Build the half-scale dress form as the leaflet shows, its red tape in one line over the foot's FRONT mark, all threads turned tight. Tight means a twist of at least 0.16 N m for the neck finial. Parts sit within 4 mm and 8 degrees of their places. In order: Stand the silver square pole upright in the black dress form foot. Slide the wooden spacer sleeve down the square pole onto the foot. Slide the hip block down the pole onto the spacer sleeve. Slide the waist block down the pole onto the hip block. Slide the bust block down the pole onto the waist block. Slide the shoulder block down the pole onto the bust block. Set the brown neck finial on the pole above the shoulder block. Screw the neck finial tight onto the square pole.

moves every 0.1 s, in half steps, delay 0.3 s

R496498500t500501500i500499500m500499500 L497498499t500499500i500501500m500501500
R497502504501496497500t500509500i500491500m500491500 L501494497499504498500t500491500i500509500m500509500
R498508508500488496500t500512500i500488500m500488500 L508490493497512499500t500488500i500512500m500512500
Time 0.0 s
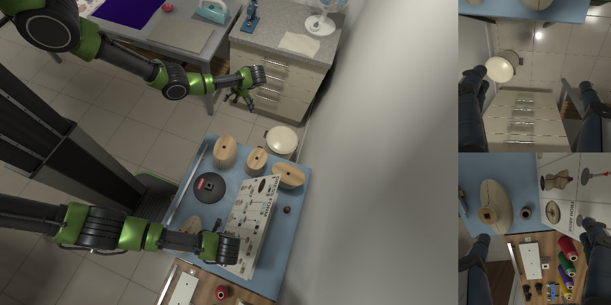C565 R486737264500600500592500460126t500425646i512574647m488574647e421653269 L517738430500600500408500540126t500575645i512426647m488426647e453662398

R499516519501472493500t500511500i500489500m500489500 L523482487492526498500t500489500i500511500m500511500
R500522532501456490500t500510499i500490499m500490499 L538474481487542498500t500489500i500511500m500511500
R495522544503440489500t500511500i500489500m500489500 L550468474482554496500t500489500i500511500m500511500
R492518551502432487500t500511500i500489500m500489500 L557462470480562497500t500489500i500511500m500511500
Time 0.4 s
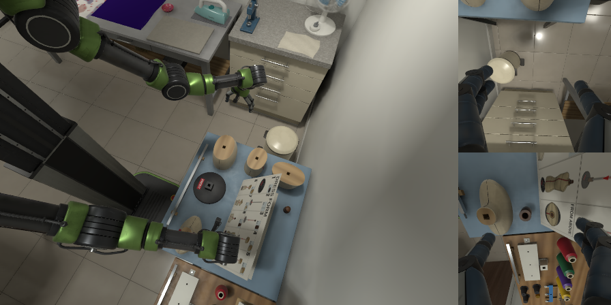C565 R486738265501600500593499464112t500435646i512564647m488564647e420653269 L518737429500600499410501543113t500566646i512436647m488436647e453662397

R486512552503428489500t500512500i500488500m500488500 L560460468479568496500t500489500i500511500m500511500
R481504552503426489500t500511500i500489500m500489500 L560456468481570495500t500489500i500511500m500511500
R477498552501426490500t500511500i500489500m500489500 L559454467481570495500t500489500i500511500m500511500
R475494553501426490500t500511500i500488500m500488500 L558452465481570495500t500489500i500511500m500511500
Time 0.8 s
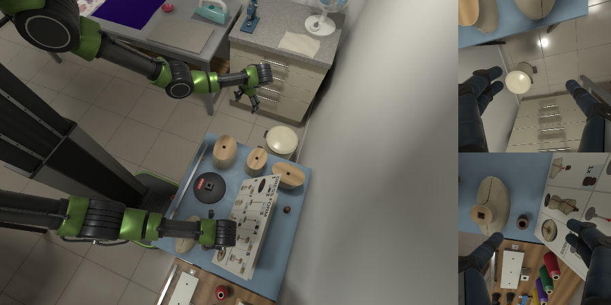C565 R486742272507600503600493497087t500447646i512551647m488551647e418656274 L527732425499599489427507568088t500553646i512448647m488448647e457659397

R473488554501426493500t500512500i500488500m500488500 L556452464481570495500t500497500i500503500m500503500
R470484553502426495500t500512500i500488500m500488500 L554454465483570494500t500488498i500510499m500510499
R466478554500424496500t500512500i500488500m500488500 L554452465484570493500t500497499i500502499m500502499
R464474555500424496500t500502500i500498500m500498500 L553452463484570493500t500488498i500510499m500510499
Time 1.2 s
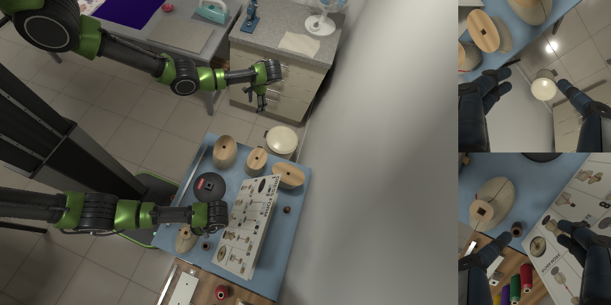C565 R483742282511599508591487539061t500460646i512538647m488538647e410663280 L537725419495597478461518590063t500540646i512461647m488461647e463653396

R462470556500424496500t500509498i500493499m500493499 L550450463484570493500t500502500i500499500m500499500
R460468555498426497500t500505500i500495500m500495500 L549450461483570491500t500503501
R457468554498426497500t500508498i500493499m500493499 L546450460483570491500t500505501
R459466553496426497500t500515495i500487496m500487496 L546450460485570490500
